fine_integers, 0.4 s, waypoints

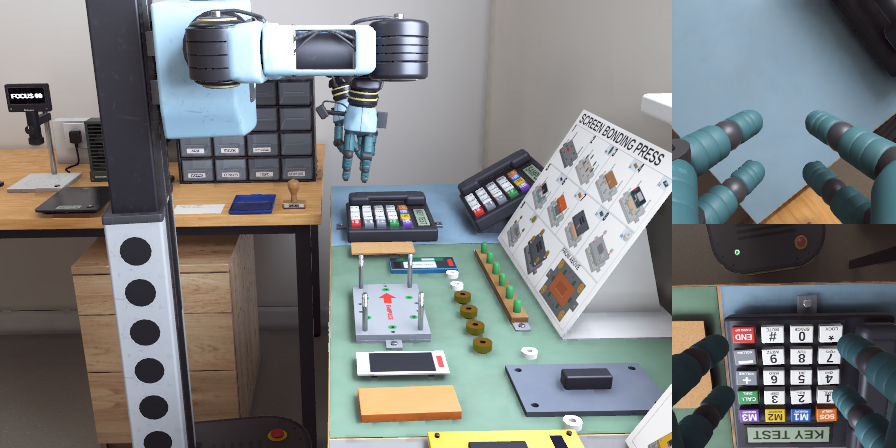R 323 35 137, -11 1 -99, 13 99 0, 65, tips 19 -41 131, 19 40 131, -19 40 131, -19 -41 131. L 374 287 111, 21 -23 -95, -74 -68 0, 25, tips 19 20 131, 19 -21 131, -19 -21 131, -19 20 131. Base. Camera 110 -1344 501, 12 94 -33, 99 -13 -2
32339,3457,13721,-1997,-30222,-58,6450,1857,-4074,13129,1857,3996,13102,-1857,3999,13119,-1857,-4101,13125,37428,28703,11107,27313,-12008,4312,2477,1858,2037,13090,1857,-2060,13112,-1857,-2055,13140,-1857,2038,13087,0,0,0

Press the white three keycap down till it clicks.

34049,2864,13721,-1963,-29618,-170,5039,1857,-3322,13130,1857,3231,13103,-1857,3233,13120,-1857,-3338,13126,37442,28689,11104,27322,-12014,4310,2475,1858,2054,13169,1857,-2070,13107,-1857,-2005,13067,-1857,2073,13096,0,2,0
